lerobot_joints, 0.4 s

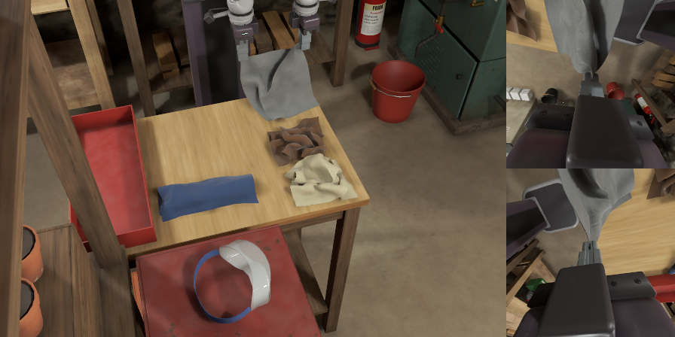R joints -29 27 31 99 2 24 -60, 373 -12 966, -3 0 -100, 100 -4 -3, 2. L joints -3 47 -10 131 -5 17 -79, 374 177 968, -8 3 -100, -100 -6 8, 2. Torso joints 810. Base. Camera 1631 -273 1874, -66 15 -74, 25 97 -3
{"right_j1.pos": -29.1, "right_j2.pos": 27.4, "right_j3.pos": 31.1, "right_j4.pos": 98.9, "right_j5.pos": 1.9, "right_j6.pos": 23.9, "right_j7.pos": -60.2, "right_grip.pos": 2, "left_j1.pos": -3.3, "left_j2.pos": 46.5, "left_j3.pos": -9.7, "left_j4.pos": 130.9, "left_j5.pos": -4.7, "left_j6.pos": 16.9, "left_j7.pos": -78.6, "left_grip.pos": 2, "t1.pos": 809.7, "forward.pos": 0.0, "left.pos": 0.0, "turn_left.pos": 0.0}

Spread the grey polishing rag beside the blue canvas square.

{"right_j1.pos": -27.3, "right_j2.pos": 18.7, "right_j3.pos": 28.9, "right_j4.pos": 104.4, "right_j5.pos": 2.1, "right_j6.pos": 30.1, "right_j7.pos": -64.4, "right_grip.pos": 3, "left_j1.pos": -6.4, "left_j2.pos": 37.0, "left_j3.pos": -11.2, "left_j4.pos": 135.2, "left_j5.pos": -10.7, "left_j6.pos": 23.1, "left_j7.pos": -73.2, "left_grip.pos": 3, "t1.pos": 809.6, "forward.pos": 0.1, "left.pos": -0.1, "turn_left.pos": 0.0}
